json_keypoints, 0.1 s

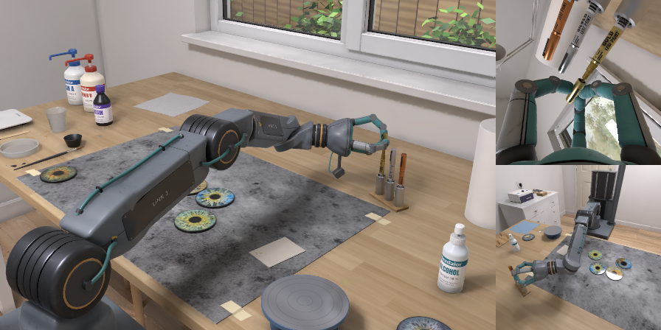R 891 -59 150, 62 -78 -3, 78 62 1, 6, tips 0 -16 132, 5 6 130, -7 6 130. Camera -216 -711 665, 63 65 -42, 72 -70 -1
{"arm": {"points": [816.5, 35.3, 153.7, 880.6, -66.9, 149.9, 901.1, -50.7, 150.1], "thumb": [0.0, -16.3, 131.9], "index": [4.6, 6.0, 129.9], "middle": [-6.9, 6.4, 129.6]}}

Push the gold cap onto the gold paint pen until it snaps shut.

{"arm": {"points": [816.5, 35.9, 142.3, 883.0, -64.4, 138.5, 898.7, -52.0, 138.6], "thumb": [0.0, 0.2, 120.7], "index": [-10.5, -5.9, 114.4], "middle": [7.8, -4.2, 115.5]}}
